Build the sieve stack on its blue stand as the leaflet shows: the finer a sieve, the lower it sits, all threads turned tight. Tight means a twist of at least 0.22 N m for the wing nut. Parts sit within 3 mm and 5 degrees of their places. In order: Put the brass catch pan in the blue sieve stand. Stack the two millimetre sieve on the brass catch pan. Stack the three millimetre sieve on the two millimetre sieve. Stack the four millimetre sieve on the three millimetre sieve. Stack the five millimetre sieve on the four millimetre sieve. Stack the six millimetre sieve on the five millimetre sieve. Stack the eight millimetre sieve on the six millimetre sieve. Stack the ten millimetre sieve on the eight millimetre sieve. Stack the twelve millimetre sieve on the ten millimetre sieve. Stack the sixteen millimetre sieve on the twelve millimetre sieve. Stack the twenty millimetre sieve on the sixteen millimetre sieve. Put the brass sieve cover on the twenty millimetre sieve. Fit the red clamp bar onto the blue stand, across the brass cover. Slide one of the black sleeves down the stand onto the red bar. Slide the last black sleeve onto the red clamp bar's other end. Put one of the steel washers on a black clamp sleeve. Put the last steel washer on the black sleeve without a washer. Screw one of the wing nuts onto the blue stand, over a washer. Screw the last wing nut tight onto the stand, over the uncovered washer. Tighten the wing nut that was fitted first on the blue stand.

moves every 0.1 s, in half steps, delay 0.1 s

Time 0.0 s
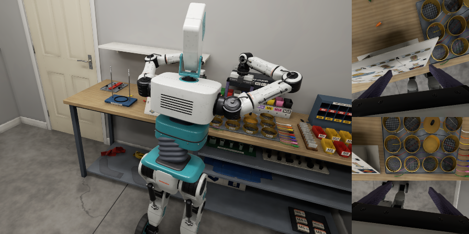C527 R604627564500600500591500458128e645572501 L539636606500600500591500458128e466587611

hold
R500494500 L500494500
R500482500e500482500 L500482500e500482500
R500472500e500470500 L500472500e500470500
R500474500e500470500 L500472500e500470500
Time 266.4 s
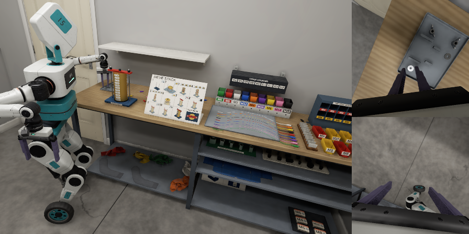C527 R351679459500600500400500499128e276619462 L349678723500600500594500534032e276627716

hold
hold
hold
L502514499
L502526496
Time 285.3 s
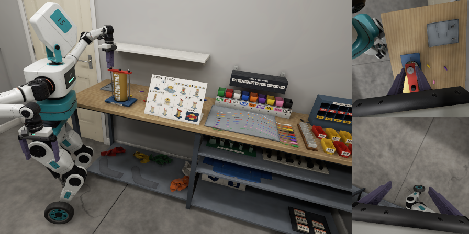C527 R351679459500600500400500499128e276618462 L381616664500600500528500596034e324573707

L499482503
L498464511500504500500
L493462543500514500500e485498503
L489474574500522500500
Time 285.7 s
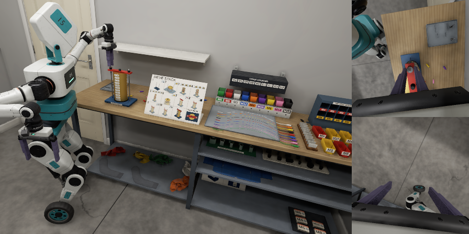C527 R351679459500600500400500499128e276618462 L381612665500600500529500596024e324572706

L489514584500528500500
L491554580500528500500
L492580568503526501500
L490592554503524501500
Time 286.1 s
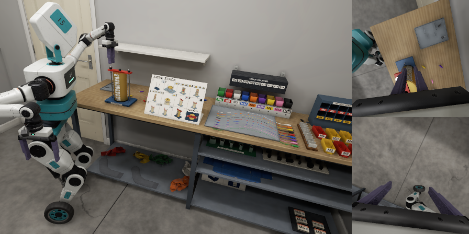C527 R351679459500600500400500499128e276618462 L378614682500600499547501588024e319580713

L483596543500522500500
L473596535500522500500
L461594524500522500500
L449592514500524500500
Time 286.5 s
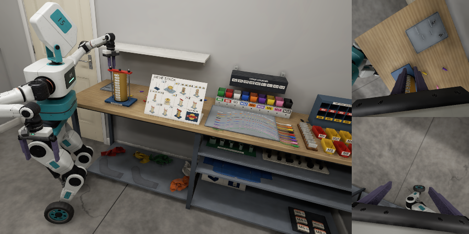C527 R351679459500600500400500499128e276618462 L375635692500600500562500579024e311596720

L440588506500526500500
L434584498500526500500
L429580494500524500500
L430576499500524500500
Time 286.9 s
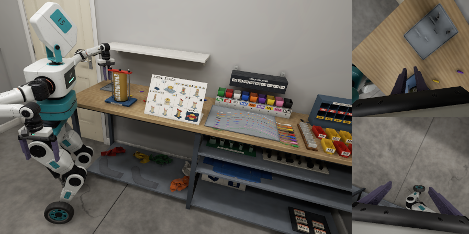C527 R351679459500600500400500499128e276618462 L362654693500600500576500565024e298615722

L437572525501526502500e420566476
L453566555501526502500e416538471
L474552580499520503500e432508478
L492536594500516500500e460484486
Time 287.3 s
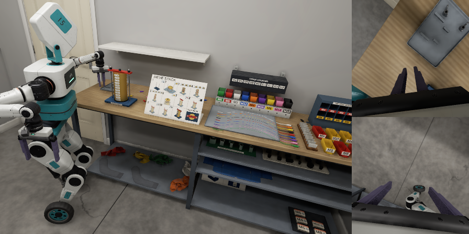C527 R351679459500600500400500499128e276618462 L349670699500600500587500550024e281630718

L506524597500510500500e479468497
L515516595
L521510594503502501500
L526506593
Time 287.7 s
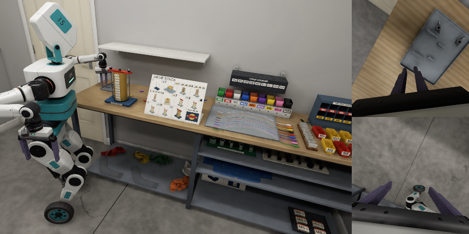C527 R351679459500600500400500499128e276618462 L349677722500600499590501543024e277624717

L528502594
L531500594
L533498593
L532498589502502499500
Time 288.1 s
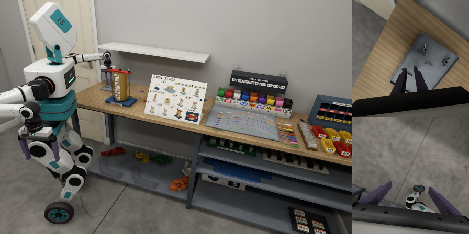C527 R351679459500600500400500499128e276618462 L354678740499600500590501543024e283621719

L530496578
L526496562
L518496534
hold
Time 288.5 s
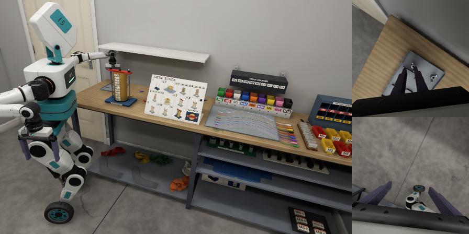C527 R351679459500600500400500499128e276618462 L359677758499600500591501542024e294617722

hold
hold
hold
hold
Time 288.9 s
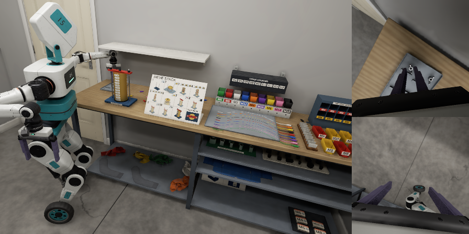C527 R351679459500600500400500499128e276618462 L360677758500600500591500542024e294617722

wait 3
L503508501
L503516501
L502518499
L500514500
